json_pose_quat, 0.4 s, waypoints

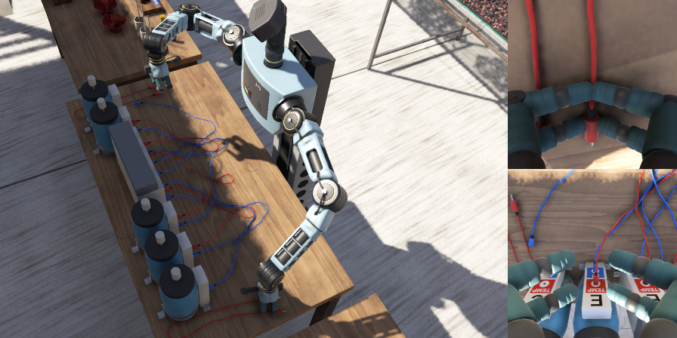R 382 -288 242, 0 0 -100, 0 100 0, 26, tips 19 -21 109, 19 21 109, -19 21 109, -19 -21 109. L 355 596 -10, 0 0 -100, -31 -95 -1, 0, tips 19 5 107, 19 -6 107, -19 -12 107, -19 11 107. Base. Camera 755 1123 1626, -30 -52 -80, -89 45 5
{"right": {"position": [0.382, -0.288, 0.242], "rotation": [0.002, 0.000, 1.000, 0.000], "gripper": 0.026, "thumb": [0.019, -0.021, 0.109], "index": [0.019, 0.021, 0.109], "middle": [-0.019, 0.021, 0.109], "ring": [-0.019, -0.021, 0.109]}, "left": {"position": [0.355, 0.596, -0.010], "rotation": [0.003, -0.988, 0.155, -0.002], "gripper": 0.000, "thumb": [0.019, 0.005, 0.107], "index": [0.019, -0.006, 0.107], "middle": [-0.019, -0.012, 0.107], "ring": [-0.019, 0.011, 0.107]}, "base": [0.000, 0.000, 0.000]}

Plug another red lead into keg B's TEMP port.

{"right": {"position": [0.382, -0.287, 0.243], "index": [0.019, 0.022, 0.109]}, "left": {"position": [0.365, 0.581, 0.017], "rotation": [0.000, -1.000, -0.022, -0.001], "thumb": [0.019, -0.008, 0.096], "index": [0.019, 0.012, 0.090], "middle": [-0.019, 0.007, 0.090], "ring": [-0.019, -0.008, 0.090]}}
